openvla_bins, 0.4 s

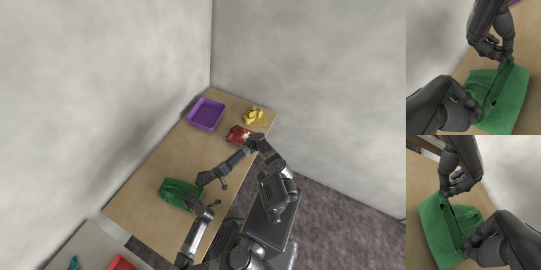R -10 320 1334, -18 53 83, -96 9 -27, 0, tips 15 39 125, 21 50 126, 4 53 126, -12 47 121, -27 49 109. L -63 413 1264, -17 53 83, 52 76 -38, 0, tips 14 -44 124, 22 -48 125, 4 -52 125, -13 -48 121, -28 -49 109. Base. Camera 1383, 0 -60 -80

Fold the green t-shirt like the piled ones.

98 115 130 131 122 132 0 128 128 128 128 128 128 128 128 128 128 128 128 128 128 128 99 115 129 130 121 133 0 128 128 128 128 128 128 128 128 128 128 128 128 128 128 128 128 128 128
